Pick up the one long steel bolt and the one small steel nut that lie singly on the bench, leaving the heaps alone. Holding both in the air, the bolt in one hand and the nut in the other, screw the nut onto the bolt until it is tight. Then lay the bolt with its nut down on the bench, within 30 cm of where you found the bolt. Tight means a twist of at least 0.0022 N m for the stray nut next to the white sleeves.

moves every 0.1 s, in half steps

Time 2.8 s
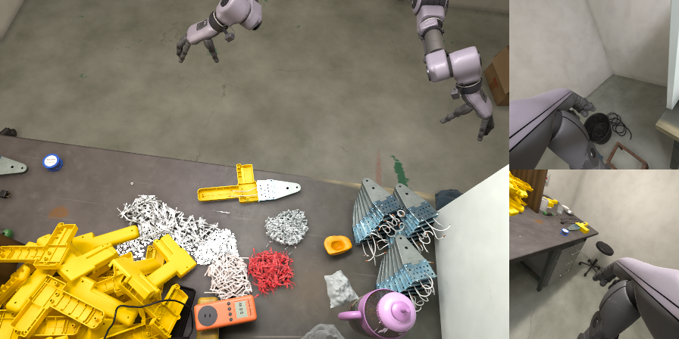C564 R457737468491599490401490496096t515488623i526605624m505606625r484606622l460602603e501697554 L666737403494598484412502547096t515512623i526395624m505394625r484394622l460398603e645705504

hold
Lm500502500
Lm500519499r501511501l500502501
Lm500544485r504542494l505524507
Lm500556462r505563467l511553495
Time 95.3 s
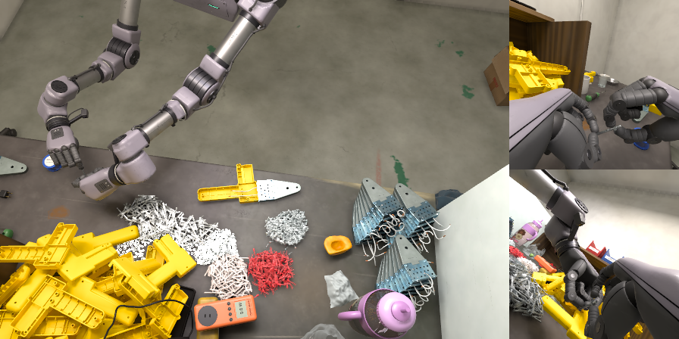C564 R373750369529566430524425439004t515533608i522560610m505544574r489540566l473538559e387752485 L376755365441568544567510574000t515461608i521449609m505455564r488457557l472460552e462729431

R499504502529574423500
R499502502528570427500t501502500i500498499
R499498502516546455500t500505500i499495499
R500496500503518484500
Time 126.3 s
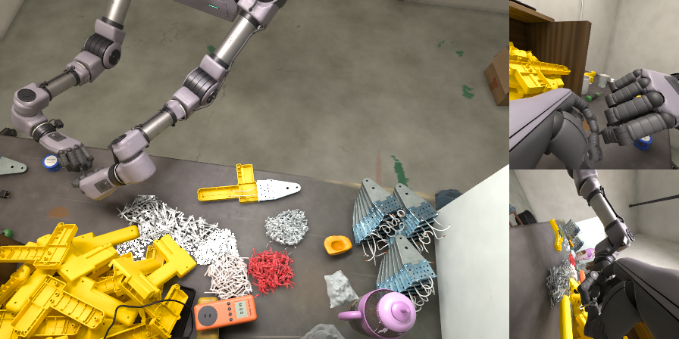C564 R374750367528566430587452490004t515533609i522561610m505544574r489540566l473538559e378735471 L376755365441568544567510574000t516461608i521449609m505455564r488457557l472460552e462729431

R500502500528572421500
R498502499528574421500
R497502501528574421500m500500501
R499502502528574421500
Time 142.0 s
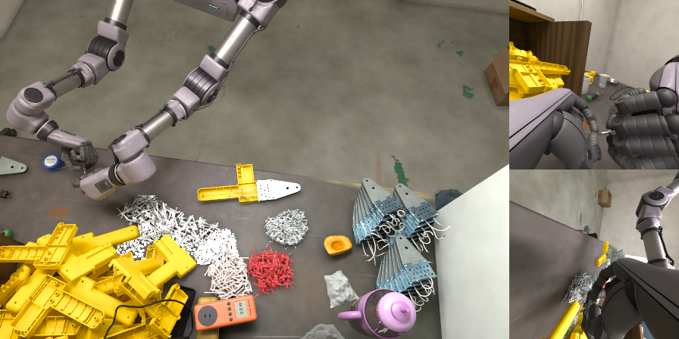C564 R376751368520559422594511533000t515535608i522555610m505544566r488541559l473538554e383730464 L376755365441568544567510574000t515460608i521449609m505455564r488457557l472460552e462729431

Rt500494500i500506500m500500502r500500502l500500502
Rt500495500m500500505r500499504l500500503
Rt500498500m500500506r500499505l500500504
R499498502m500500505r500499504l500500503
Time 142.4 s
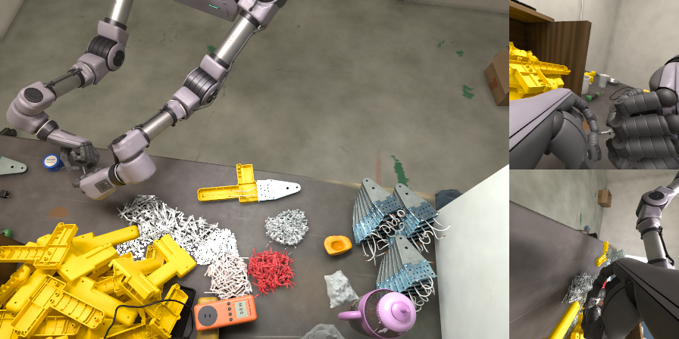C564 R376751368520559422594511533007t515530608i522561610m505543571r489540563l473538557e383730464 L376755365441568544567510574000t515460608i521449609m505455564r488457557l472460552e462729431

R497494508t500501500m500500503r500500503l500500502
R495488515m500500502l500500502
R493482525
R494478530
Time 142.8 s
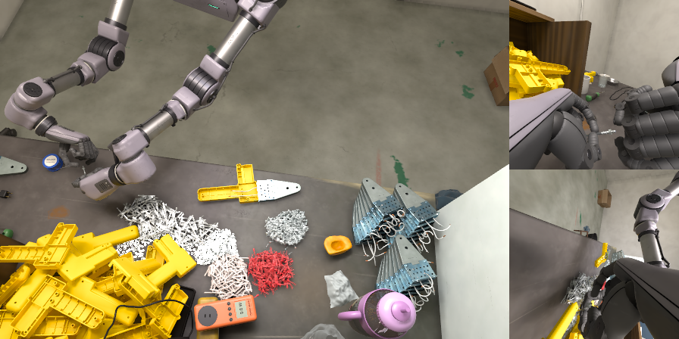C564 R375748372520559422594512533006t515531608i522561610m505543574r489540566l473538559e382732466 L376755365441568544567510574000t515460608i521449609m505455564r488457557l472460552e462729431

R495486520
R497494508
R500498500
hold
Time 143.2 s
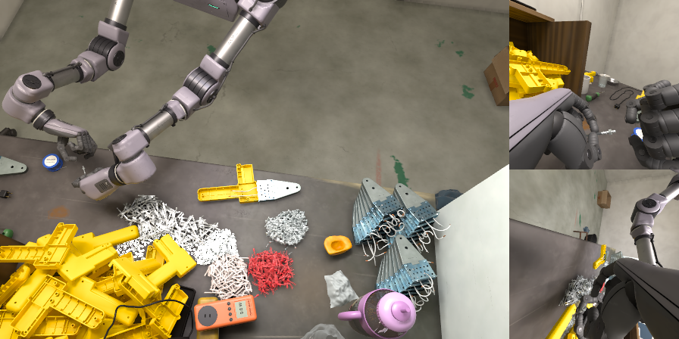C564 R375746374520559422594512533006t515531608i522561610m505543574r489540566l473538560e381734468 L376755365441568544567510574000t515460608i521449609m505455564r488457557l472460552e462729431

R500500500 L502500501
R499496502 L515500501495504496500
R498494506 L531500503490508492500
R497490508 L547502506487512489500
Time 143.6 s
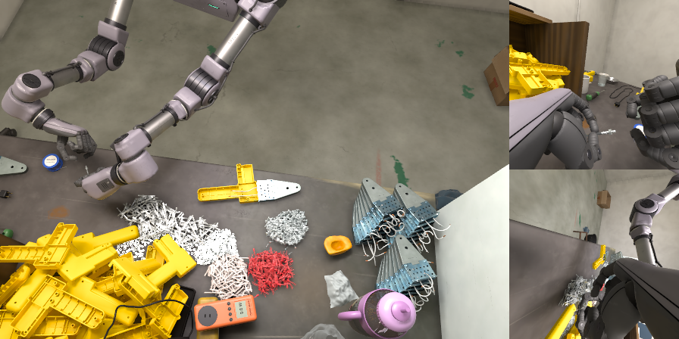C564 R375745375520559422594512533006t515531608i522561610m505543574r489540566l473538560e381734468 L379755365444571543569511571000t515460608i521449609m505455564r488457557l472460552e463731432

R498490512 L559502508486514486500
R497488514 L564500510482516485500
R497486514 L569502510481518483500
R498484512 L571504508481518483500
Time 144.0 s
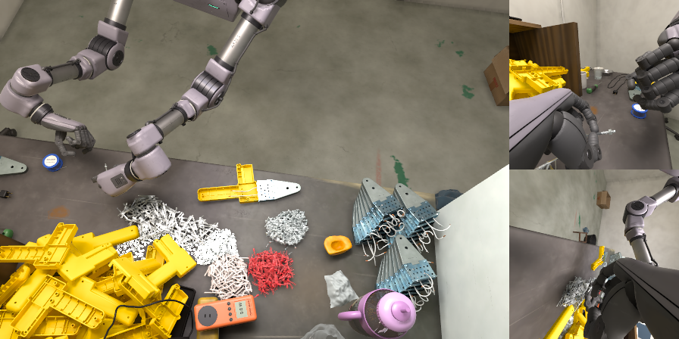C564 R374743378520559422594512533006t515531608i522561610m505543574r489540566l473538560e380735469 L393756367457582539578512562000t515460608i521449609m505455564r488457557l472460552e467737434

R496484511 L573502509481518483500t502497499i500505497
R495484513 L573502511481520483500
R497486516 L571504510481520483500
R497486514 L571506510481518483500
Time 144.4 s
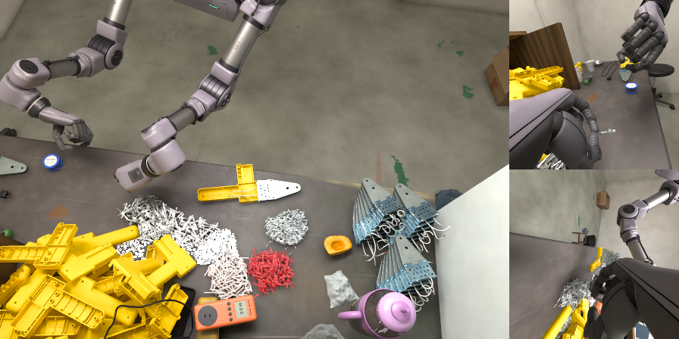C564 R373740380520559422594512533006t515531608i522561610m505543574r489540566l473538560e379736471 L408757369471590531586510550000t515460608i521449609m505455564r488457557l472460552e472742436

R498486512 L571508510481518483500
R496484511 L571508508479518482500
R495486513 L571512510481518483500
R495484513 L571520510481518483500
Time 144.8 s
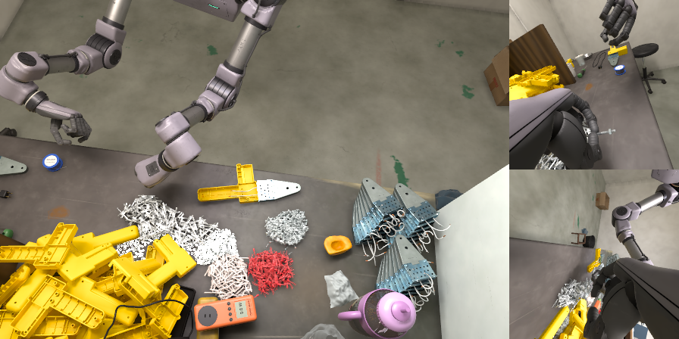C564 R372736383520559422594512533006t515531608i522561610m505543574r489540566l473538560e377736472 L426759371488598518593505536000t515460608i521449609m505455564r488457557l472460552e477746438

R497486514 L568532512481518483500
R497486514 L556552509486514486500
R497486514 L540570506491510490500
R496488511 L522570504494506494500
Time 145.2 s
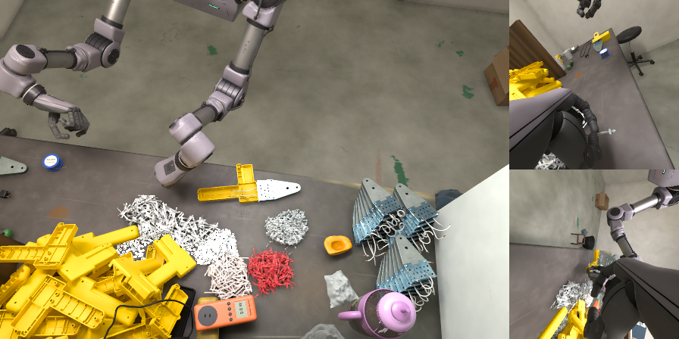C564 R372733386520559422594512533006t515531608i522561610m505543574r489540566l473538560e375737474 L439770372499600507597499526000t515460608i521449609m505455564r488457557l472460552e483753443

R497490508 L506558500
R498492506 L500544500
R499494504 L500530500
L500516500
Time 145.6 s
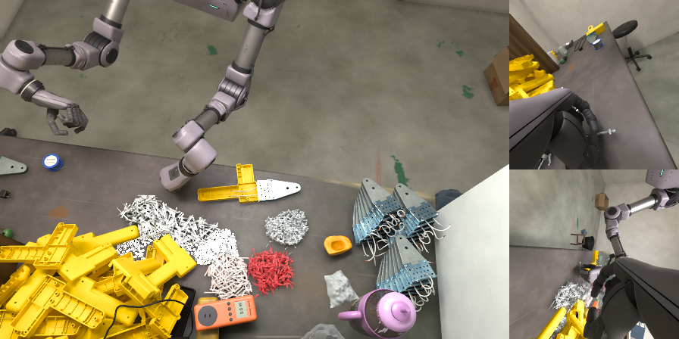C564 R371731388520559422594512533006t515531608i522561610m505543574r489540566l473538560e374737474 L440780373501600506597498524000t515460608i521449609m505455564r488457557l472460552e485755446

hold
hold
L500500500
L500504500
L500508500
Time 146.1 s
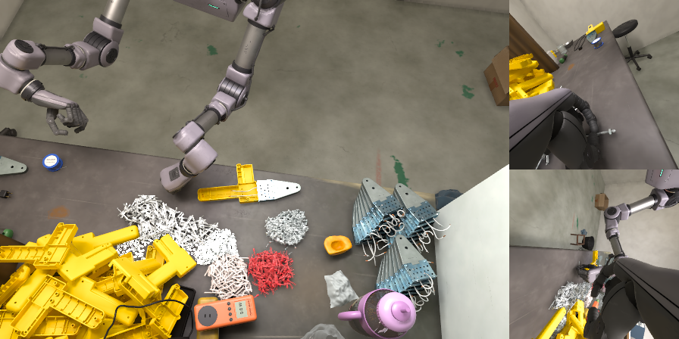C564 R371731388520559422594512533006t515531608i522561610m505543574r489540566l473538560e374737474 L440781373501600506597498525000t515460608i521449609m505455564r488457557l472460552e485755446

L500508500
L500508500
L500506500
L500504500
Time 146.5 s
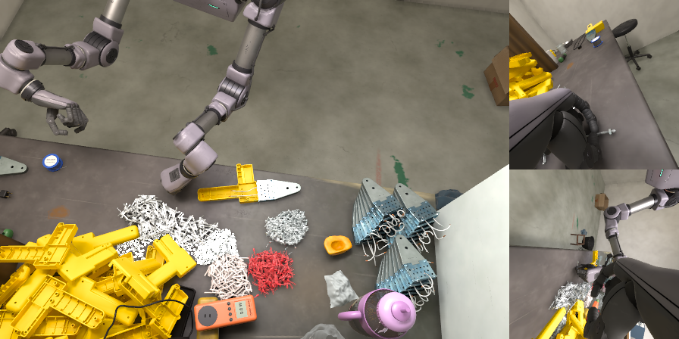C564 R371731388520559422594512533006t515531608i522561610m505543574r489540566l473538560e374737474 L440783373501600506597498525000t515460608i521449609m505455564r488457557l472460552e485755447

hold
L500502500
L500504500
hold
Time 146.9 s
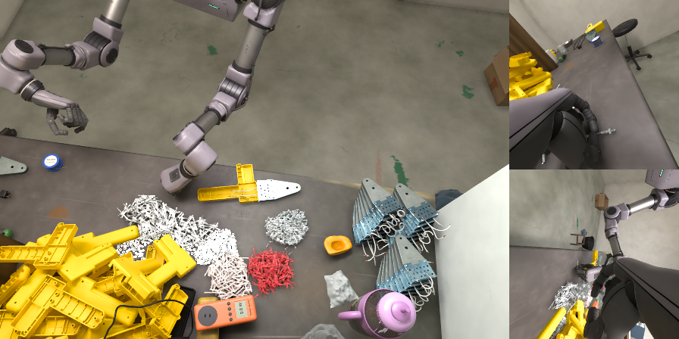C564 R371731388520559422594512533006t515531608i522561610m505543574r489540566l473538560e374737474 L440783372501600506597498525000t515460608i521449609m505455564r488457557l472460552e485755447

L500500500
hold
hold
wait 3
Lt501499500i500503498
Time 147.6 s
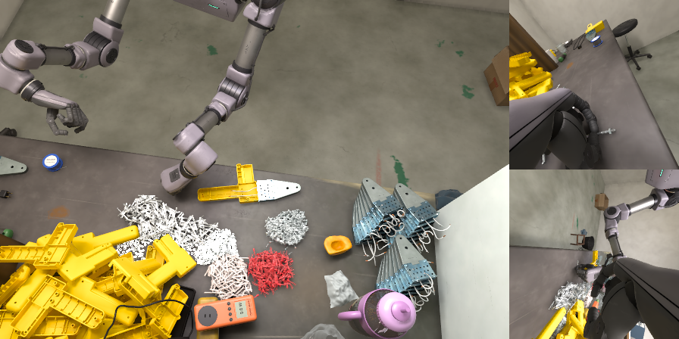C564 R371731388520559422594512533006t515531608i522561610m505543574r489540566l473538560e374737474 L440783372501600506597498525000t515460608i521449609m505455564r488457557l472460552e485755447

Lt500499500i500501500
Lt500501500i500499500
hold
Lt500502500i500498500
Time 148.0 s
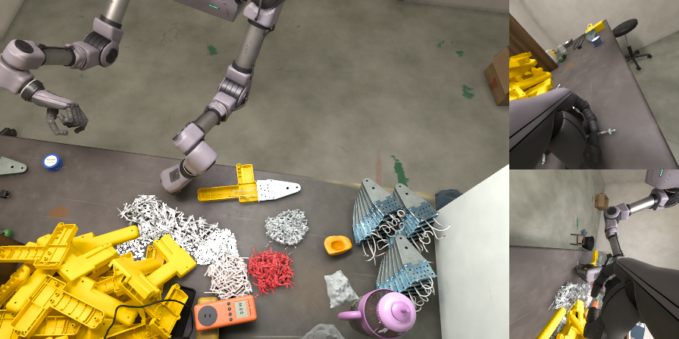C564 R371731388520559422594512533006t515531608i522561610m505543574r489540566l473538560e374737474 L440783372501600506597498525000t515461608i521448609m505455564r488457557l472460552e485755447

Lt500502500i500498500
Lt500505500i500495500
Lt500505500i501493500m500501504r500502504l500501503
Lm500501507r500502506l500501504
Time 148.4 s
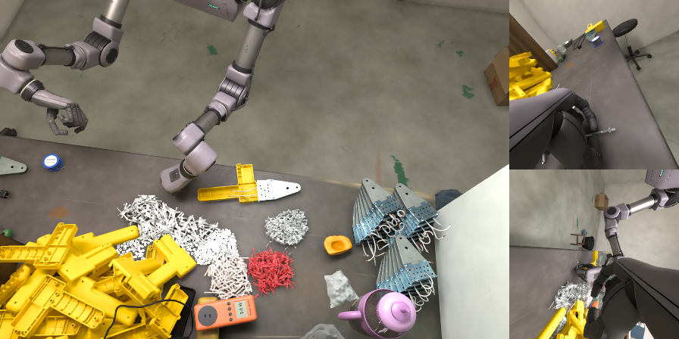C564 R371731388520559422594512533006t515531608i522561610m505543574r489540566l473538560e374737474 L440783372501600506597498525001t515465608i522443609m505455565r488458558l472460552e485755447

Lm500501507r500502507l500501505
Lm500500506r500501505l500501504
Ll500501504
L500498500m500500502r500500502
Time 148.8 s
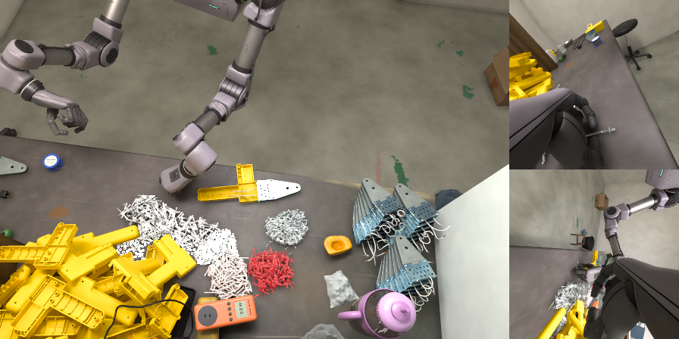C564 R371731388520559422594512533006t515531608i522561610m505543574r489540566l473538560e374737474 L440783372501600506597498525004t515467608i522440610m505456573r489460565l473462558e485755447

L500494500
L500488500
L500482500
L500472500
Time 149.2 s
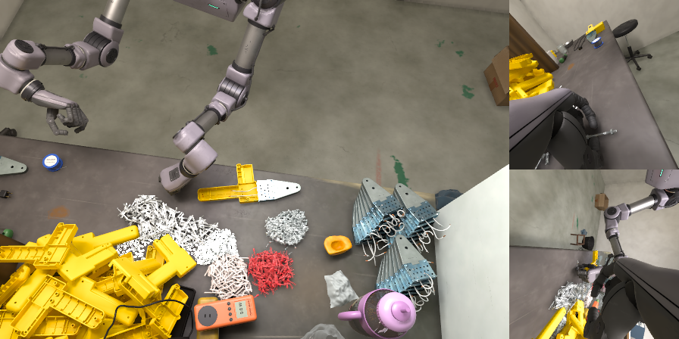C564 R371731388520559422594512533006t515531608i522561610m505543574r489540566l473538560e374737474 L440781372501600506597498525004t515467608i522440610m505456574r489460566l473462560e485755446

L500458500
L501446503495500502500
L502440505488500509500
L504442508483500511500
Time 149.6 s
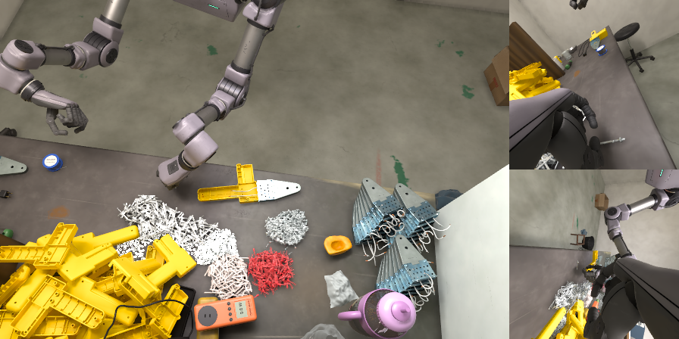C564 R371731388520559422594512533006t515531608i522561610m505543574r489540566l473538560e374737474 L440770373498600501597502525004t515467608i522440610m505456574r489460566l473462560e484754446

L506444508481500512500
L506448508480500514500
L506452508480502514500
L506458506480502514500
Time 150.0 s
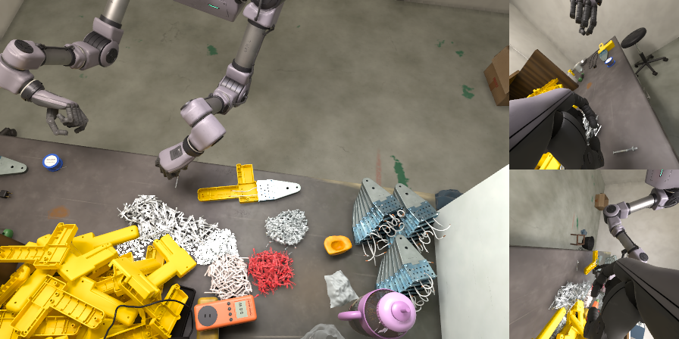C564 R371731388521559422594511533006t515531608i522561610m505543574r489540566l473538560e374737474 L441758374488598486596515523004t515467608i522440610m505456574r489460566l473462560e485757449

L504464506483500511500
L502472505487500508500
L501480503491500507500
L501490503494500504500
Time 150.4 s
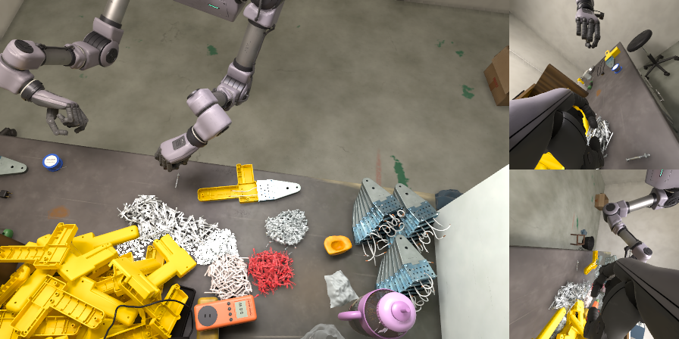C564 R371731388520559422594512533006t515531608i522561610m505543574r489540566l473538560e374737474 L441751375481595476595525521004t515467608i522440610m505456574r489460566l473462560e487758452

L502494501
hold
hold
hold
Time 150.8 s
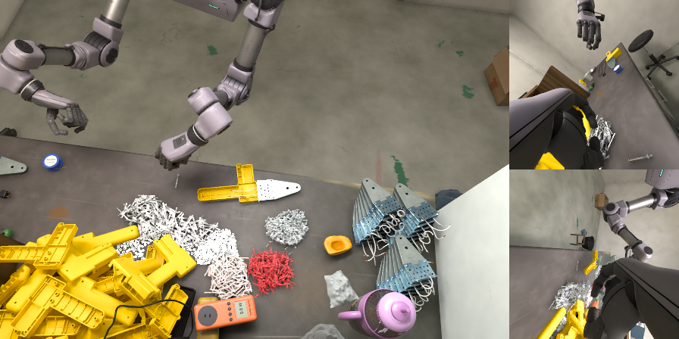C564 R371731388520559422594512533006t515531608i522561610m505543574r489540566l473538560e374737474 L441751375480595474595525520004t515467608i522440610m505456574r489460566l473462560e487758452

hold
hold
hold
hold
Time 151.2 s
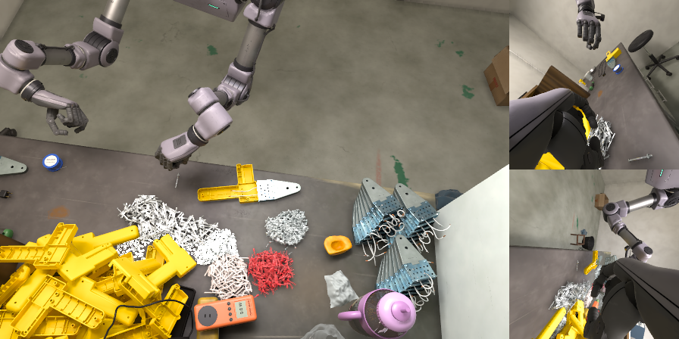C564 R371731388520559422594512533006t515531608i522561610m505543574r489540566l473538560e374737474 L441751375480595474595525520004t515467608i522440610m505456574r489460566l473462560e487758452

hold
hold
hold
hold
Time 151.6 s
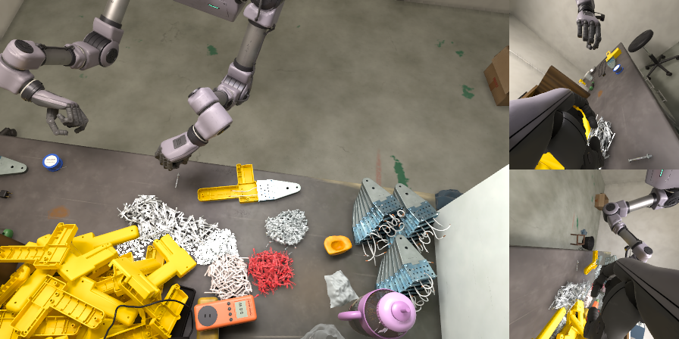C564 R371731388520559422594512533006t515531608i522561610m505543574r489540566l473538560e374737474 L441751375480595474595525520004t515467608i522440610m505456574r489460566l473462560e487758452

done
